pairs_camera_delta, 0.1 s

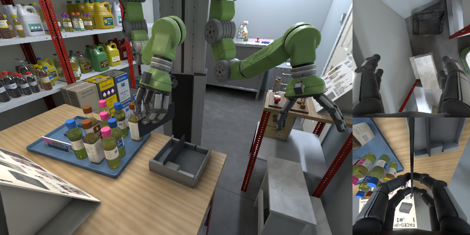R -88 5 533, -27 94 19, 77 33 -54, 0, tips 18 -5 146, 18 8 146, -18 8 146, -18 -6 146. L 401 24 533, 20 97 15, -68 3 73, 126, tips 18 74 147, 18 -74 147, -18 -74 147, -18 74 147. Base. Camera 472, -1 -86 -52

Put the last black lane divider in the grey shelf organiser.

R: position x=+48 y=+26 z=-4 rotation rx=-0.4 ry=-4.9 rz=-3.5 thumb thumb_x=+0 thumb_y=+22 thumb_z=-13 index index_x=+0 index_y=-30 index_z=-19 middle middle_x=+0 middle_y=-33 middle_z=-21 ring ring_x=+0 ring_y=+32 ring_z=-21 | L: position x=+0 y=+0 z=+0 | base forward=+0 left=+0 turn_left=+0.0
